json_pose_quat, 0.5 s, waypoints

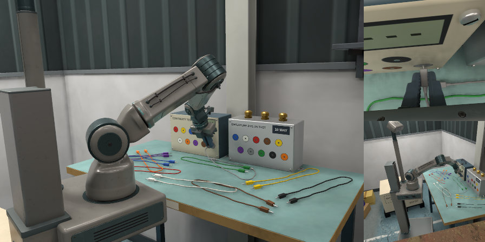R 673 204 74, 49 11 -87, 20 -98 -1, 11. Base. Camera -335 -818 450, 63 76 -18, 77 -64 -4
{"arm": {"position": [0.673, 0.204, 0.074], "rotation": [0.029, -0.961, -0.096, -0.257], "gripper": 0.011}, "base": [0.000, 0.000, 0.000]}

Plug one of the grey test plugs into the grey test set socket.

{"arm": {"position": [0.690, 0.206, 0.074], "rotation": [0.031, -0.960, -0.096, -0.263], "gripper": 0.000}}
